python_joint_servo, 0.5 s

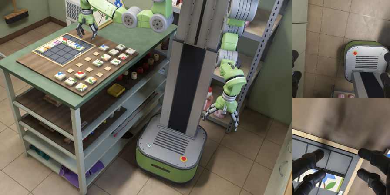R joints 93 -8 75 37 132 132 -62, 58 -646 78, 0 0 -100, -19 98 0, 51, tips 18 -33 146, 18 34 146, -18 34 146, -18 -34 146. L joints 14 -35 59 90 63 -151 138, 370 271 50, 0 0 -100, 0 -100 0, 126, tips 18 74 147, 18 -74 147, -18 -74 147, -18 74 147. Torso joints 752. Base. Camera 1449 265 1034, -71 -25 -66, -40 91 8
right.servo_j([1.623, -0.145, 1.314, 0.654, 2.301, 2.304, -1.085])
right.gripper.move(0.051)
right.move_thumb(0.018, -0.033, 0.146)
right.move_index(0.018, 0.034, 0.146)
right.move_middle(-0.018, 0.034, 0.146)
right.move_ring(-0.018, -0.034, 0.146)
left.servo_j([0.251, -0.607, 1.021, 1.574, 1.094, -2.637, 2.414])
left.gripper.move(0.126)
left.move_thumb(0.018, 0.074, 0.147)
left.move_index(0.018, -0.074, 0.147)
left.move_middle(-0.018, -0.074, 0.147)
left.move_ring(-0.018, 0.074, 0.147)
torso.move(0.752)
base.move(0.000, 0.000, 0.000)

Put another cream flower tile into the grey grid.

right.servo_j([1.464, -0.290, 1.354, 0.787, 2.265, 2.354, -0.880])
right.gripper.move(0.052)
right.move_index(0.018, 0.034, 0.147)
